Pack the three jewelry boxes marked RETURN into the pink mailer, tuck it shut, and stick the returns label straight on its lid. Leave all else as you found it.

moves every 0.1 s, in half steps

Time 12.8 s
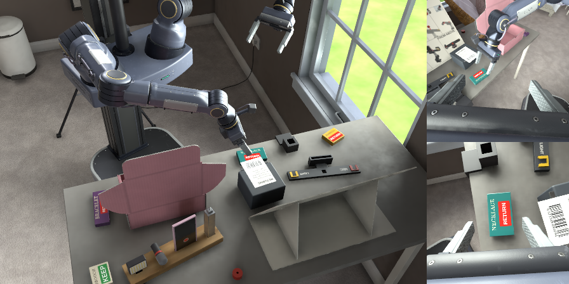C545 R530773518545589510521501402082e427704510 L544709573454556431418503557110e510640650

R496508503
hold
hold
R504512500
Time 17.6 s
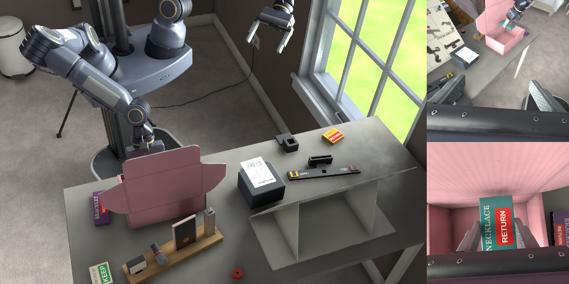C545 R454762463514589457405500470054e383667510 L543709573454556431418503557110e510640649

R495500493
hold
hold
hold
hold
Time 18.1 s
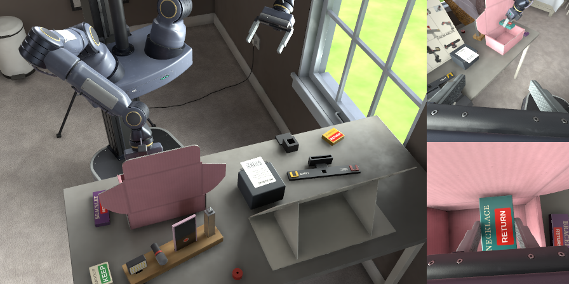C545 R453762462514589457405500469054e383668510 L543709573454556431418503557110e510640649

R496514503501500498500
R494534503
R494562503e506536481
R496580503500498500500e516550475
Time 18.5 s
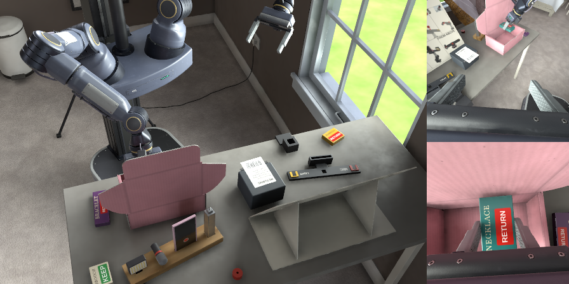C545 R453767462514589457405500469054e383672507 L543709573454556431418503557110e510640649

R499584502e518552476
R499576502e519550478
R499556502
R499538502498500499515
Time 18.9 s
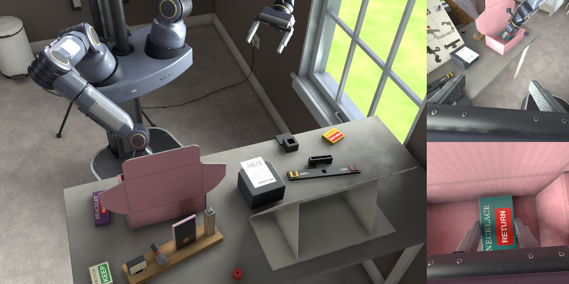C545 R453784462514589458405500469054e387682503 L543709573454556431418503557110e510640649

R499518502
R499506502500500500500
hold
hold
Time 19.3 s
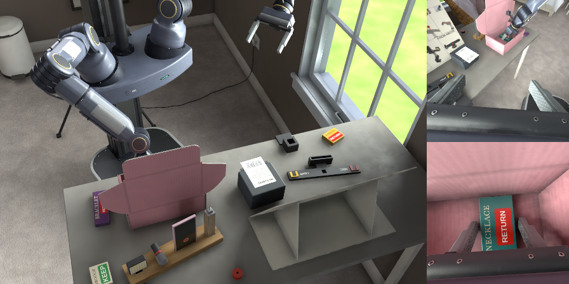C545 R453788462515589457405501469069e388683502 L543709573454556431418503557110e510640649

hold
hold
R497498501
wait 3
R499480502
R499458502
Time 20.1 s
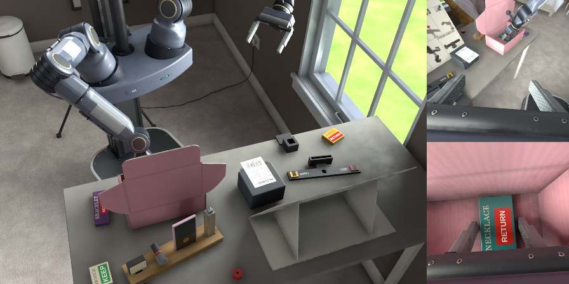C545 R453787462515589457405501469069e387682503 L543709573454556431418503557110e510640649

R499430502
R497410501500500500516
R495398502
R482404504
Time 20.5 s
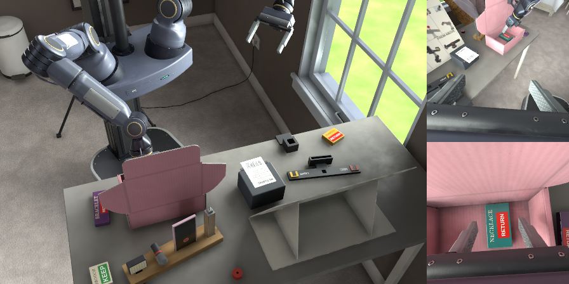C545 R452770462515589457405500469069e383671508 L543709573454556431418503557110e510640649

R449432502500502500500
R414468503500504500500
R393490503500504500500e431470530
R393496503498504499500e434474532
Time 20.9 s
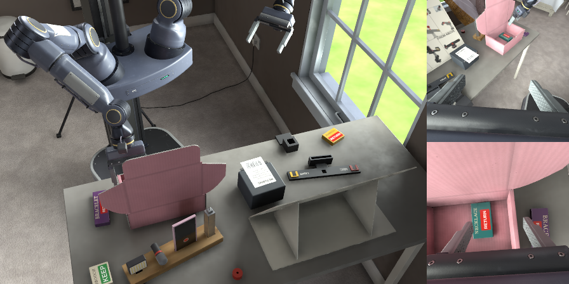C545 R437761463514589457404500471085e371662515 L543709573454556431418503557110e510640649

R395498504498504499500e441474536
R395500504500504500500e448476537
R395506504499504502500e451480535
R402518503499504502500
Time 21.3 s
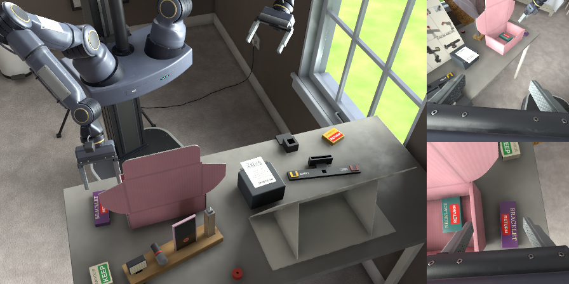C545 R415761463513589455404500473085e359656523 L543709573454556431418503557110e510640649

R436544504500504500500
R470568504500506500500
R501564503
R511546501
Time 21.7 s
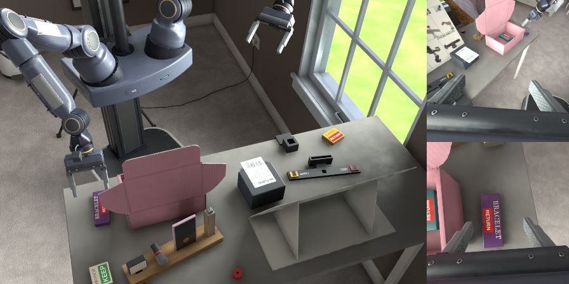C545 R407773464511589455403500476085e357661519 L543709573454556431418503557110e510640649

R509524500
hold
R499498502498500499500
hold
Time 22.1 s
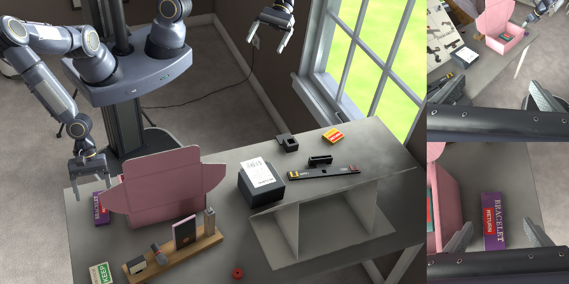C545 R408776464511589455403500477085e358664517 L543709573454556431418503557110e510640649

hold
R501512494
R501528487
R500542479
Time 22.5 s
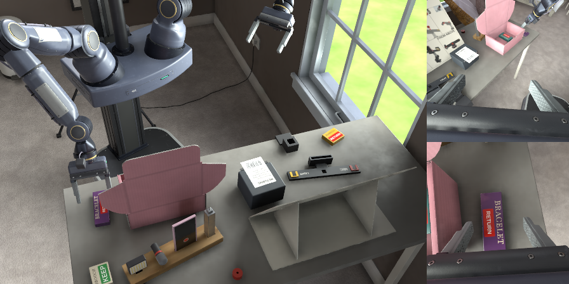C545 R408778463511588454403500477085e358667515 L543709573454556431418503557110e510640649

R500548475
R502546476
R503534481
R502518492
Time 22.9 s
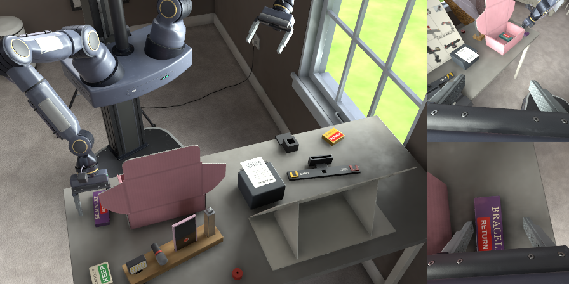C545 R408788457511588455403500476085e359676510 L543709573454556431418503557110e510640649

hold
hold
R499498502499500502460
R499498502500500500460
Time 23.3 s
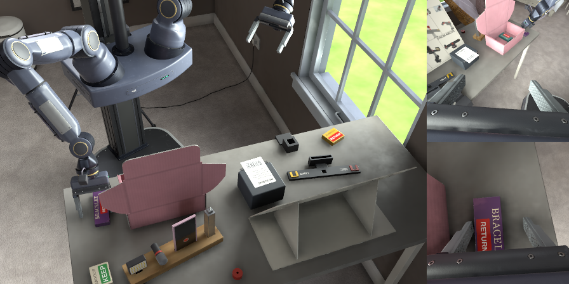C545 R408789457511588454403500477085e359677509 L543709573454556431418503557110e510640649

R499498502500500500460
hold
hold
R499498502500500500468
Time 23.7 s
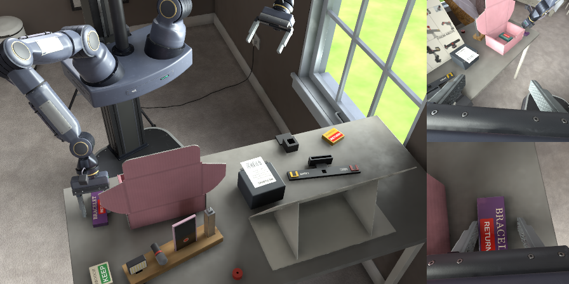C545 R408789457511588454403500477057e359676509 L543709573454556431418503557110e510640649

hold
hold
hold
R499498502500500500492
R501496503500500500504
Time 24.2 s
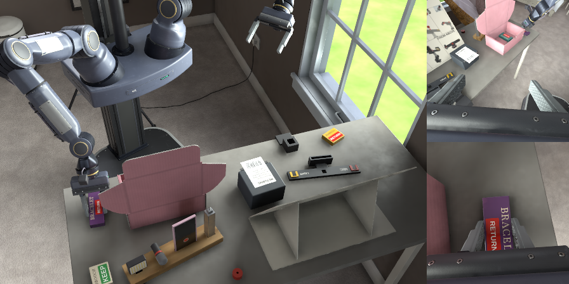C545 R408789457511588454403500477045e359676509 L543709573454556431418503557110e510640649

R501482503
R502462501
R504434502e499452527
R511414506
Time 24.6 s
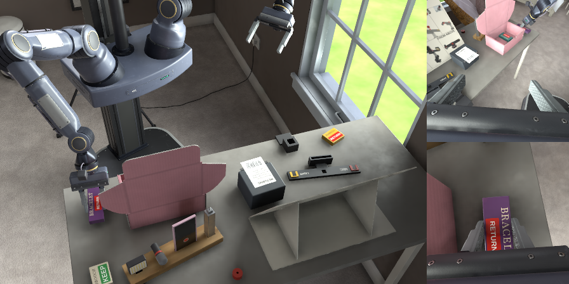C545 R409781457511588454403500477045e360670512 L543709573454556431418503557110e510640649

R531412510
R555418516500498500500
R574430520500496500500
R581440522500496500500
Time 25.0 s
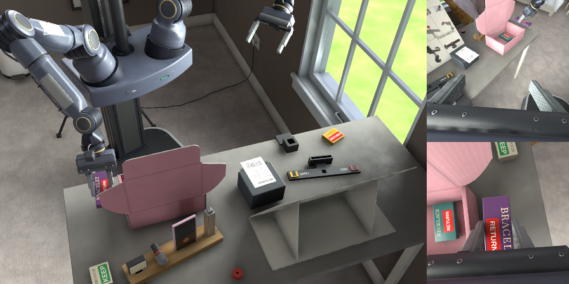C545 R419764460511588455403500475045e363660518 L543709573454556431418503557110e510640649

R587450525500496500500
R588460526500496500500
R593474526
R596488525500496500500e553520474
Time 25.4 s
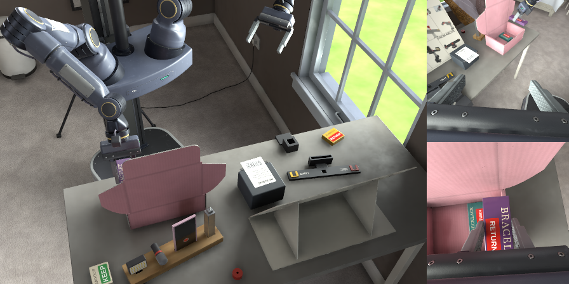C545 R438756465512588455404499473045e373658517 L543709573454556431418503557110e510640649

R599504527
R597514526499496497500
R593520517499496497500
R587522507
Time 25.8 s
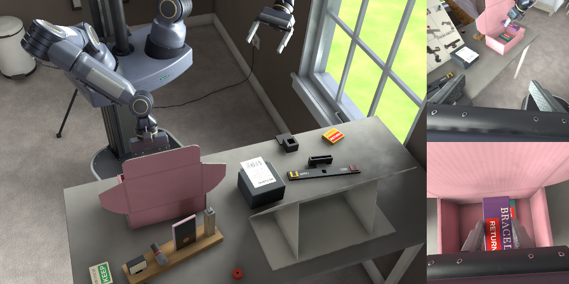C545 R457758469514588455404500471045e386665511 L543709573454556431418503557110e510640649

R566520495500498500500
R544514490
R521506491
hold
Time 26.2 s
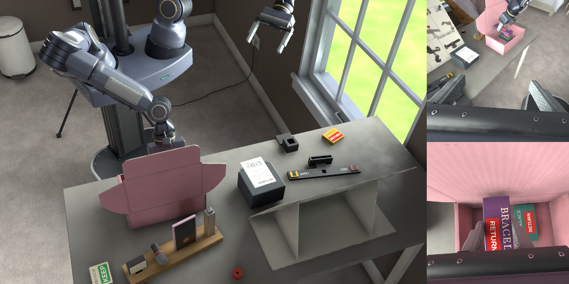C545 R470762468514588456405500469045e395671509 L543709573454556431418503557110e510640650

hold
hold
R496514500
R494534499498500499500
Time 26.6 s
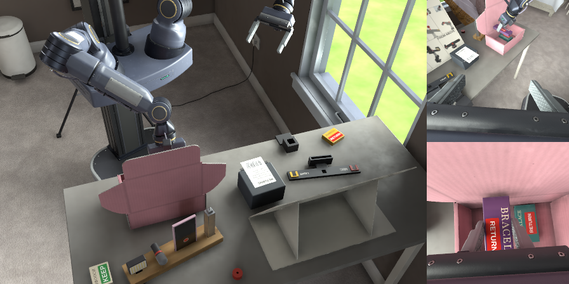C545 R470764468514588455405500469045e395671509 L543709573454556431418503557110e510640650

R496562500
R497578501
R499584502
R499574502e519554483
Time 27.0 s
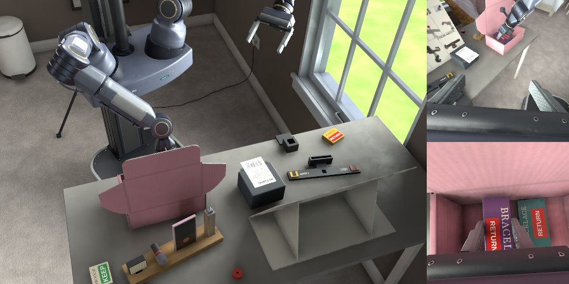C545 R470778467514588455405500469045e399679505 L543709573454556431418503557110e510640649

R499558502
R497538501500500500515
R497520501
hold
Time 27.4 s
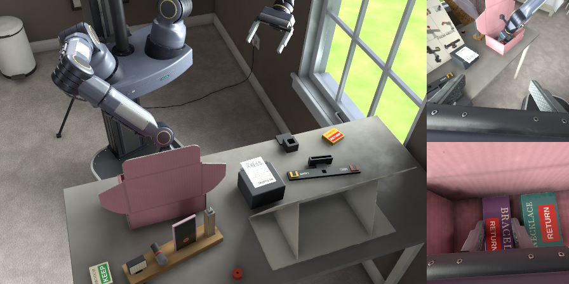C545 R470788467514588455405500469045e401686503 L543709573454556431418503557110e510640650

hold
hold
hold
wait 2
R499478502
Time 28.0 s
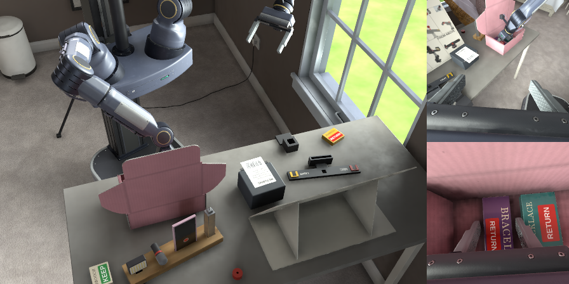C545 R470788467514588455405500469060e401686503 L543709573454556431418503557110e510640650

R499454502
R499424502
R498404504
R495394513
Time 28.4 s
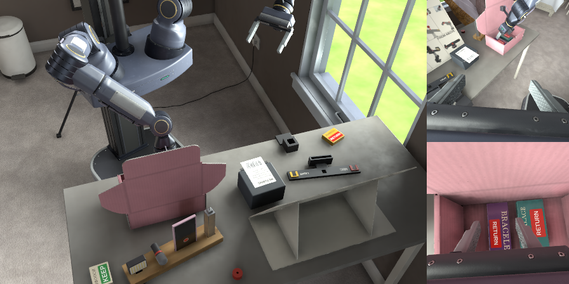C545 R470776468515588455405500469060e398677506 L543709573454556431418503557110e510640650

R488408530
R481440560
R472478585
R473498579
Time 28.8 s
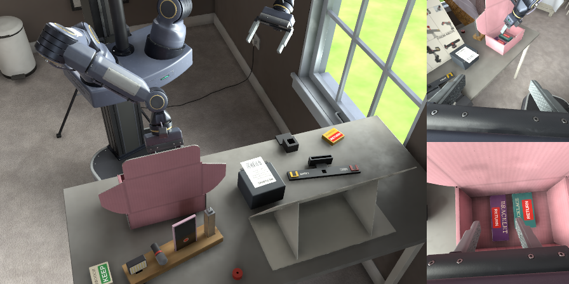C545 R466761479515588455405500469060e393665512 L543709573454556431418503557110e510640650

R481500556e493486508
R489500528
R495500509
hold
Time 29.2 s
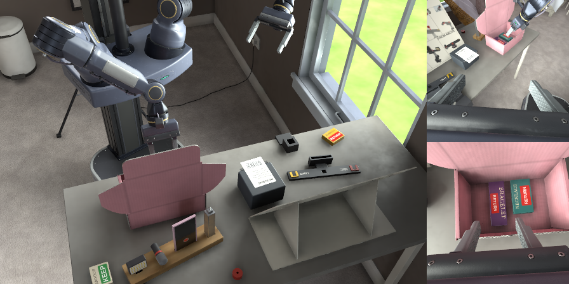C545 R463761486515588455405500469060e392662514 L543709573454556431418503557110e510640649

hold
R497498501 B500500499
B504500491
B511501475
B518502458
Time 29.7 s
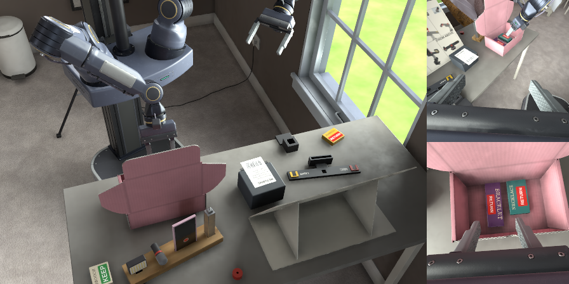C545 R460760484513588454404500472060e389662513 L543709568452556433420503559110e512640645

B524502445
B528502436
B529502431
B527502435
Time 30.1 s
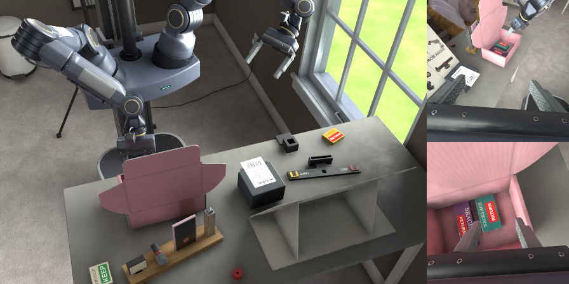C545 R441761469504588453400500490060e377663511 L538709536441556443432503573110e522640618

B524501443
B519501455
B513501469
hold
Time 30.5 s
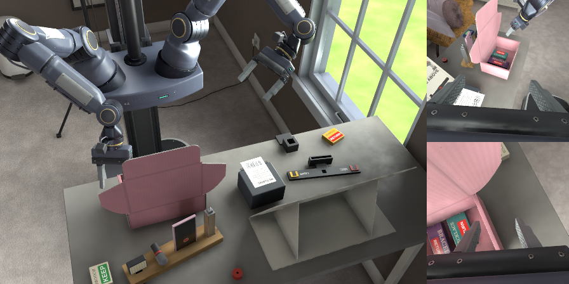C545 R425761460498588453400500504060e367662511 L530709514433556451443503582110e525640598

hold
R499496504500498500474 L501500504500498500482 B500500500
R498492498500494500500 L510508503502494500500
R499486492500486500500 L523520506504486499500
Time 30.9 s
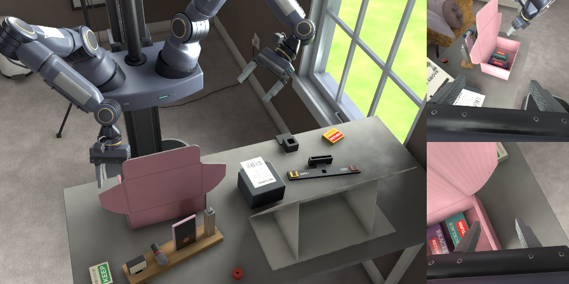C545 R424760461498588453400500503060e366662511 L530709514434556451442503582110e525640597

R499474492498476500500 L540534516508476499500
R499462490498468498500 L553544524510468499500
R500458488498464498500 L561550527510464499500
R500458486498462498500 L563552525510464498500
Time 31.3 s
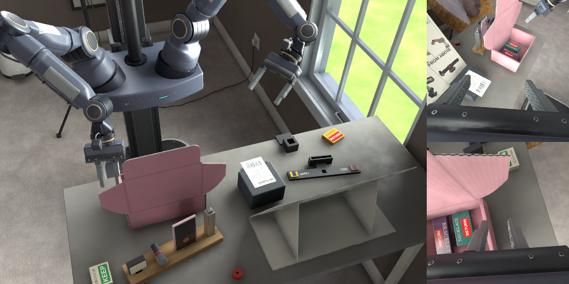C545 R425753458510588453402501481034e360659515 L541719518445560442426498567092e526641599

R500458488498462498500 L565552526512464498500
R499458490498462498500 L565552526512464498500
R499460490500462500500 L563552527510464498500
R498458488500460500500 L565554528510462498500
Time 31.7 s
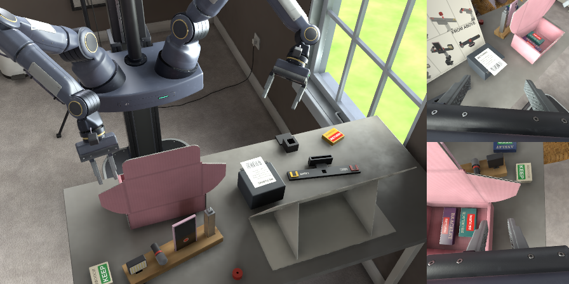C545 R425745455523587457411501455034e353659519 L555730523463566435411494545092e528642599

R499458490498460500500 L563550527510462499500
R499458490498460498500 L564552530512462500500
R499458492498462498500 L564552530512464498500
R497460491498462500500 L565550528512464498500
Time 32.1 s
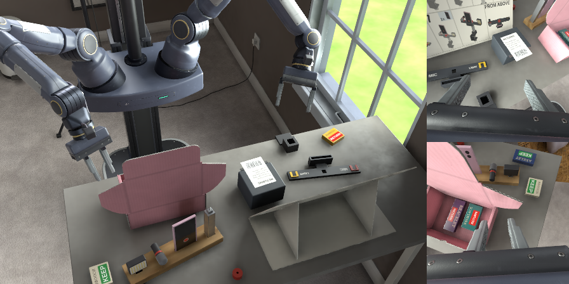C545 R425737453534587464425502434034e345663520 L567740528479571433403491521092e531645597

R497460491498462500500 L564550530510464498500
R497460491498462498500 L564550532510462498500
R498464490500462498500 L564552532512462498500
R498470490500462500500 L564550530512464498500
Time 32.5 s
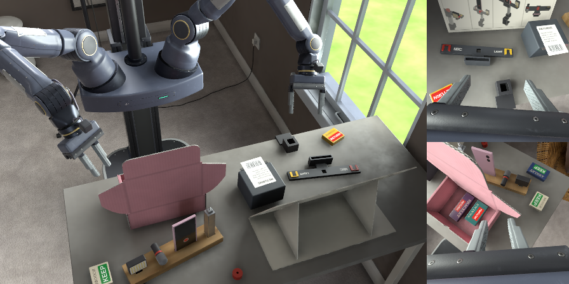C545 R424728450544586475448502414034e341669518 L583753535500578437401492490092e536649595

R498478488498462500500 L564552532510464498500
R496486487498462498500 L564552532510464499500
R494498485498462498500 L562550533512464500500
R494506483498462500500 L562550533512462498500
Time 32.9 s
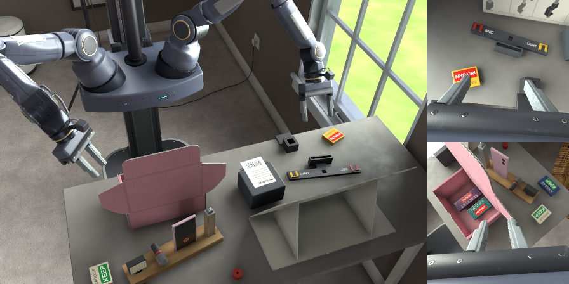C545 R424725447550586488474501403034e342678513 L596764541516583446407494464092e541655591

R493516481498462500500 L562550531510462498500
R493522479498462500500 L558546531510466498500
R491528478498462498500 L547538527508472499500
R493528479498462498500 L532524517506482499500
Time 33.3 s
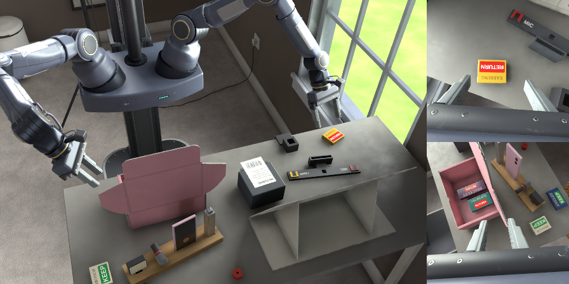C545 R423729443552585500499501400034e347687506 L608773547528586457417498444092e545662585

R491530478498462500500 L517512511504490499500
R491530480498464500500
R492522487500472500500
R493514491500482500500
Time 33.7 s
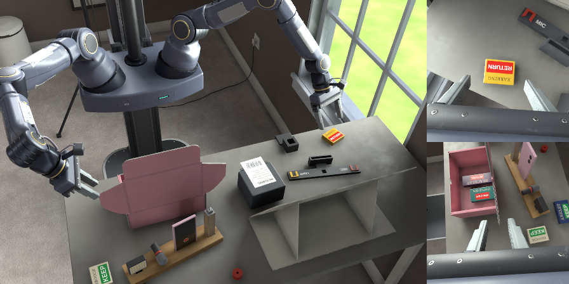C545 R421735438551585513525500403034e356694500 L611776549531587461421500439092e545664583

R497506495498490500500
hold
hold
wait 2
L498496502
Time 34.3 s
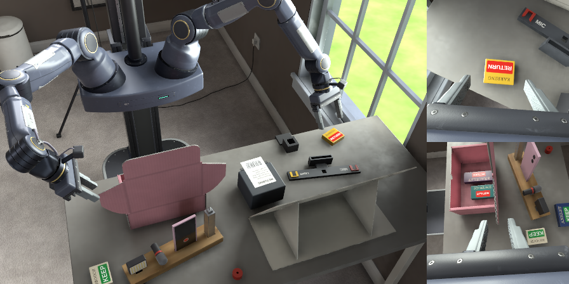C545 R421736437550585516531499405034e358695499 L611776549531587461421500439092e545664583

L497496504
hold
hold
hold
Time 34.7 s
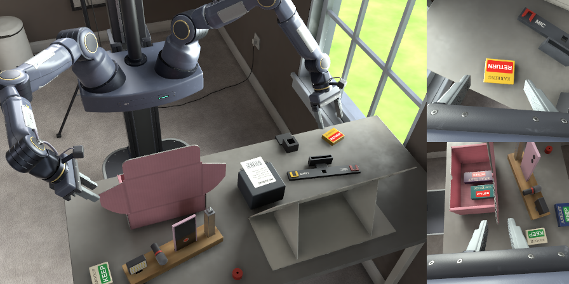C545 R421736437550585516531499405034e358695499 L611776549531587461421500439092e545663584

Re505510495
Re503526494
Re505536491
Re507538491
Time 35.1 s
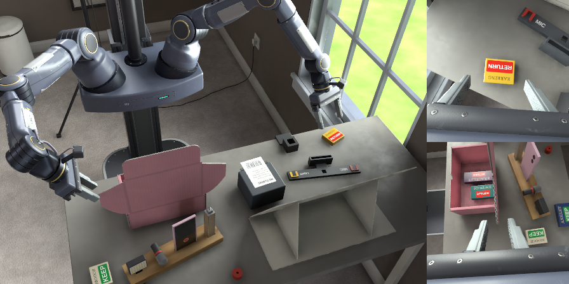C545 R421736437551585516531499405034e358699498 L611776549531587461421500439092e545663584

Re509536491
Re511534492
Re513538494
Re517540492
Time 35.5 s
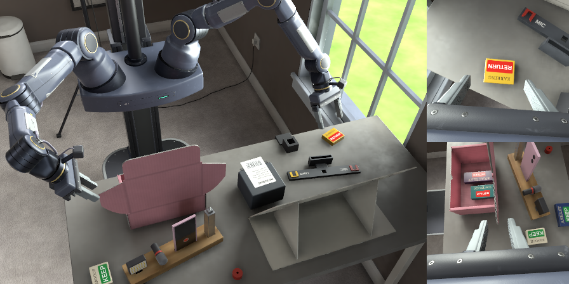C545 R421736437551585516531499405034e360707497 L611776549531587461421500439092e545663584

Re517530492
hold
hold
R497498504500500500500
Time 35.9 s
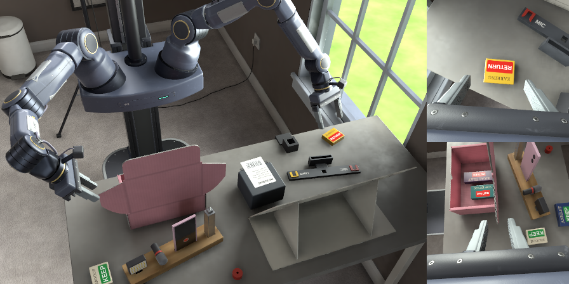C545 R421736437550585516531499405034e361711496 L611776549531587461421500439092e545663584

hold
hold
L501512494
L506528487
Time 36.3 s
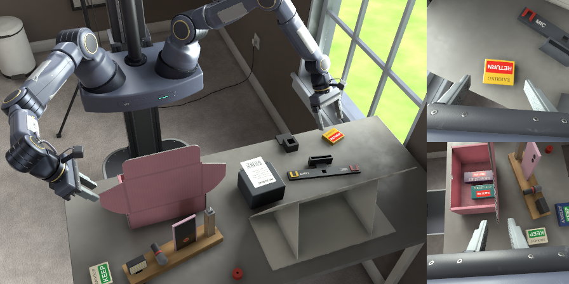C545 R421736437550585516531500405034e361711496 L611777548530587460421500439092e546664583

L511544481
L513552478
R500498502 L511544479
L510532485
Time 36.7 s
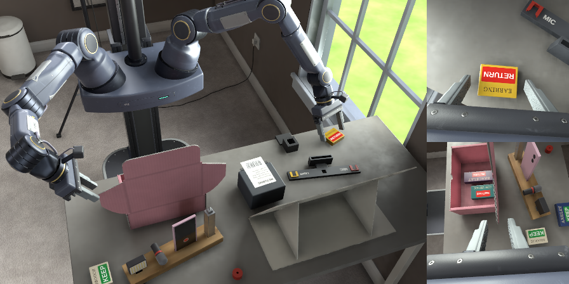C545 R421736437550585516531500405034e361711496 L614787543530587461421500439092e550673580

L505516493
hold
hold
L498498502498500500467
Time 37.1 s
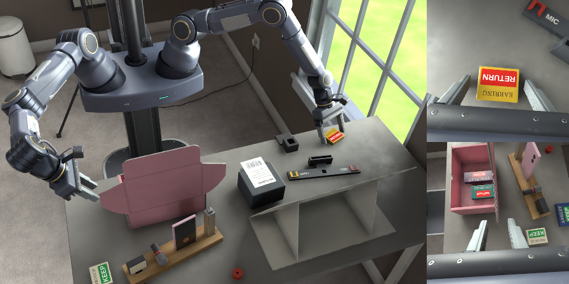C545 R421736437550585516531500405034e361711496 L614789543531587461421500439092e551676579

hold
hold
hold
hold
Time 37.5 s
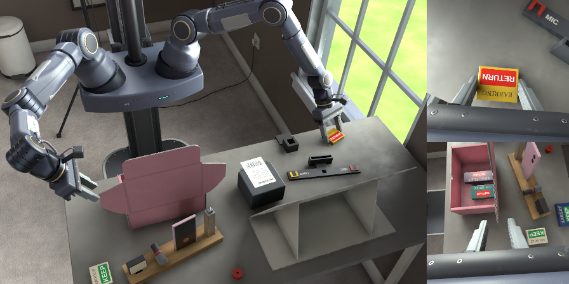C545 R421736437550585516531500405034e361711496 L614789543531586460421499439064e551676580

hold
L498494502
L498476502500500500493
L498454500500500500504
L486428496
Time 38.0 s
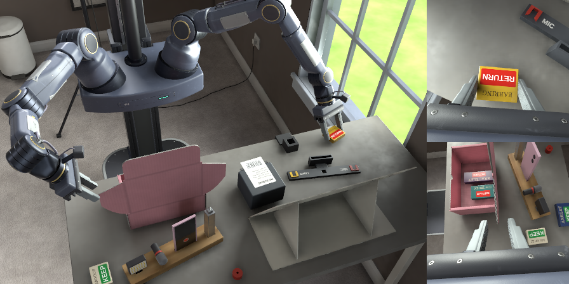C545 R421736437550585516531500405034e361711496 L614784543530586460421499439064e549672579

L471414490500502498500
L441428475500504500500
L415460461500506500500
L400480453500506500500
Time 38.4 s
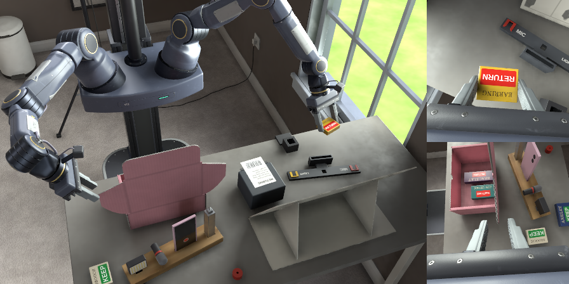C545 R421736437550585516531500405034e361711496 L603771537530586459419500441064e540659579

L398488453500506500500
L394490452500508500500
L398492454500508500500
L394492452500508502500
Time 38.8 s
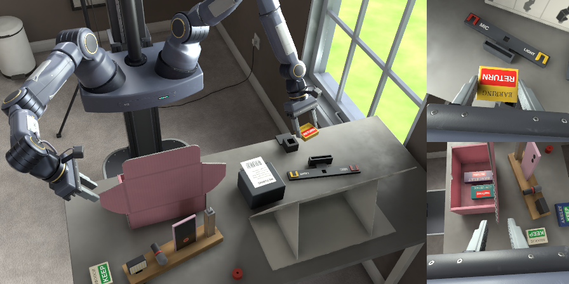C545 R421736437550585516531500405034e361711496 L584769528529586458417500444064e533652580

L394492452500506502500
L396492454500506500500
L400490455500506500500
L400490455500508500500
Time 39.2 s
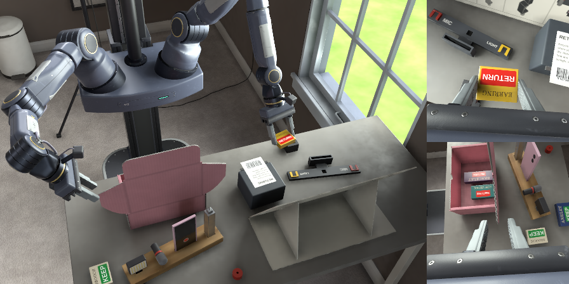C545 R421736437550585516531500405034e361711496 L559767516526586457414500449064e528648579

L396492454500508500500
L396492454500506500500
L396492452500506502500e458494457
L398492452500508502500
